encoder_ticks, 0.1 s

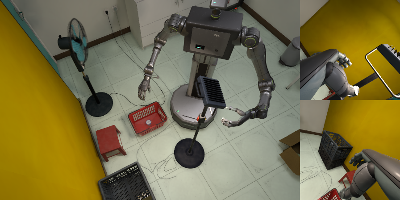R joints -27 25 106 23 -27 13, 382 -443 822, 26 9 -96, 95 -18 24, 94, tips 18 0 148, 25 111 149, 5 112 149, -15 113 145, -33 114 127. L joints 10 35 106 107 -49 30, 578 232 1225, -8 -100 0, -100 8 0, 75, tips 18 -9 148, 25 -102 149, 4 -102 149, -15 -103 145, -33 -105 130. Torso joints 930. Camera 1272 26 2496, -44 -22 -87, -32 94 -7
1744,2337,3251,2305,1741,2191,94,18,0,148,25,111,149,5,112,149,-15,113,145,-33,114,127,2156,2445,3257,3267,1490,2388,75,18,-9,148,25,-102,149,4,-102,149,-15,-103,145,-33,-105,130,930

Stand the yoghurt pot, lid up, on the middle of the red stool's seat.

1761,2303,3164,2139,1734,2311,94,18,1,148,25,111,149,5,112,149,-15,113,145,-33,114,127,2156,2445,3257,3267,1489,2388,76,18,-9,148,25,-102,149,4,-102,149,-15,-103,145,-33,-105,130,930
